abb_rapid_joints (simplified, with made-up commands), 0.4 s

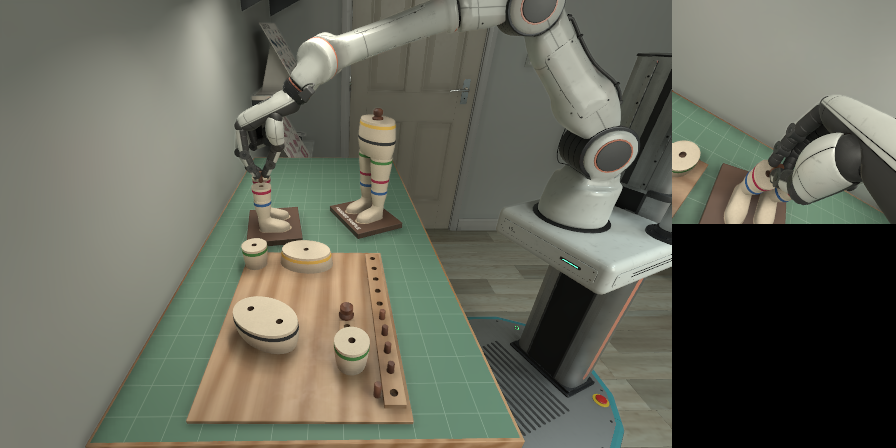R joints 27 34 75 -7 35 -12, 766 -335 186, 6 -2 -100, 90 -44 7, 0, tips 22 55 176, 34 75 177, 9 77 177, -14 60 80, -31 59 72. Torso joints 531. Base. Camera 910 464 492, -34 -79 -50, -92 39 1
MoveAbsJ [27.3,33.5,75.3,-6.7,35.0,-11.7], v10, fine, tool0;
g_MoveTo 0.0;
Set_thumb [21.7,55.5,175.6];
Set_index [34.0,74.7,177.4];
Set_middle [9.2,77.0,177.2];
Set_ring [-13.9,60.1,79.6];
Set_little [-31.2,59.3,71.9];
Set_torso [530.6];
Set_base [0.0,0.0,0.0];

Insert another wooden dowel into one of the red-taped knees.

MoveAbsJ [27.1,34.0,76.1,-6.5,33.4,-11.0], v30, fine, tool0;
Set_thumb [22.3,63.1,173.3];
Set_index [32.7,70.8,176.4];
Set_middle [9.0,73.9,175.8];
Set_ring [-14.0,60.4,79.5];
Set_little [-30.5,58.8,72.6];
Set_base [0.0,0.1,0.0];
